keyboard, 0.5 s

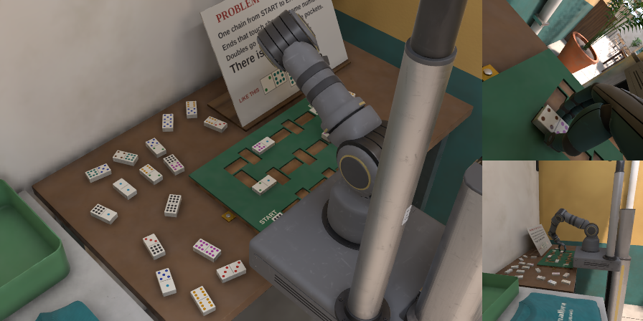R 222 984 1099, -1 100 0, 70 0 -71, 22, tips 13 23 104, 17 57 105, 4 58 105. Base. Camera 1017, 0 70 71, 100 0 0

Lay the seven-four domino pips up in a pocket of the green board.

> d1 f4 x15
